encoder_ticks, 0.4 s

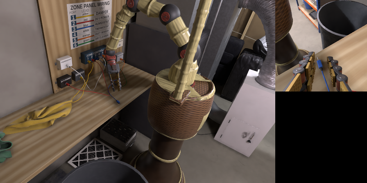R joints -1 44 30 85 -153 -64 12, 435 117 966, -60 40 -69, 54 84 1, 28. Torso joints 421. Base. Camera -228 1006 1738, 39 -72 -58, -83 -55 12
2041,2553,2386,3020,304,1322,2184,28,421,0,0,2048

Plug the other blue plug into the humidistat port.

2009,2597,2378,2980,244,1316,2164,28,421,0,0,2048
